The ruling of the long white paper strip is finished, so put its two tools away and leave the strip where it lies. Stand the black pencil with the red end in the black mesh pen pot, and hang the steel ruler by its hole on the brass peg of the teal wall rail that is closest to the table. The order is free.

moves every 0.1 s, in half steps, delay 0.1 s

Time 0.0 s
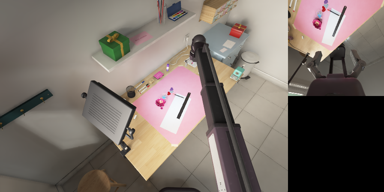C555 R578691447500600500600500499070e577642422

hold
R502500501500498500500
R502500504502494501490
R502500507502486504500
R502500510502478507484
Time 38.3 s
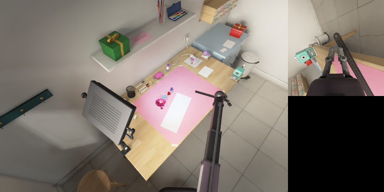C555 R681806455562572531436569467008e642771417

R500470500e500470500
R500486500e500486500
hold
hold
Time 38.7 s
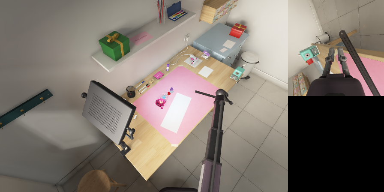C555 R681800455562572531436569467008e642765417

R499502502494496501536
R494506501486490499500
R490510500474484497500
R488512498467478497500
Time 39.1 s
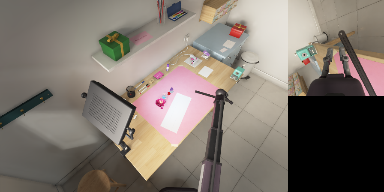C555 R680801455561574530437568461016e642765418

R488512498461474497500
R488512496457472496500
R491510495457472496500
R494508495458474497500
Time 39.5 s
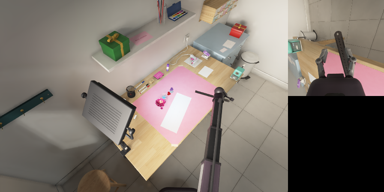C555 R678804454558579518451552430044e640765422

R501512496463476504500
R507516498472480513500
R517522501481486523500
R522524502487490528500
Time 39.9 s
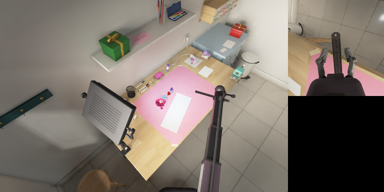C555 R678807453552585507462530413044e643765427

R519524502491492534500
R513522503492494535500
R510518500494496536500
R507514501494496536500
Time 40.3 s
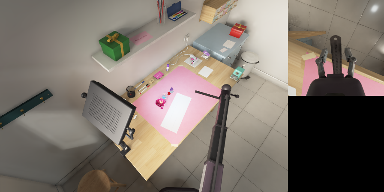C555 R682812454529596504461515409044e656765429

R503510500495496535500
R503506500495498532500
R500504500496500525500
R500502500497500516474
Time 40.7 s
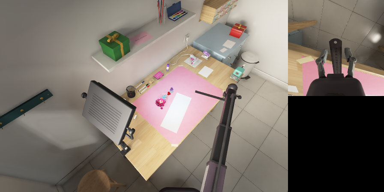C555 R682814454505600501461503408044e668765431

hold
R500500500500500503500
hold
hold
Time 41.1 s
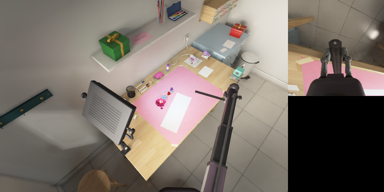C555 R682814454500600500461500408026e671765432

hold
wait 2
R500496500500500500490
R500488500e500490500
R500478500e500478500
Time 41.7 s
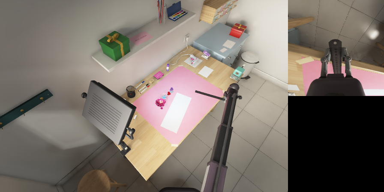C555 R682813454500600500461500408026e671765432

R500466500e500466500
R500454500e500460500
R500446500e500454500
R500440500e500454500
